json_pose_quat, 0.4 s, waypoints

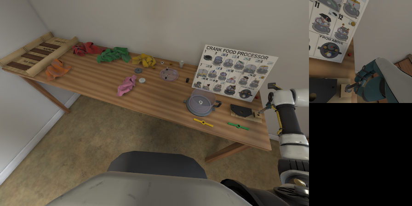R 470 -628 118, 0 0 -100, 73 -68 0, 4, tips 16 38 125, 24 58 126, 7 56 125, -9 40 58, -21 40 53. Base. Head 4 56. Camera 63 -2 687, 56 4 -83, 7 -100 0
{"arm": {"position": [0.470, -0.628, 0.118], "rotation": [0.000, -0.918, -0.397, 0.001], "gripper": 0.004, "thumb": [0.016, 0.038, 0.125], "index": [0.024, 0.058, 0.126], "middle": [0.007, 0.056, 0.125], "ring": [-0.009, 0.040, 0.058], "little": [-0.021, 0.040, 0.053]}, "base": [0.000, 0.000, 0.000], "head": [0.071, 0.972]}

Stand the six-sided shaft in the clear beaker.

{"arm": {"position": [0.483, -0.538, 0.155], "rotation": [0.000, -0.919, -0.393, 0.001], "gripper": 0.000, "thumb": [0.016, 0.049, 0.121], "index": [0.023, 0.053, 0.124], "middle": [0.006, 0.050, 0.123], "ring": [-0.010, 0.041, 0.057], "little": [-0.022, 0.042, 0.051]}}
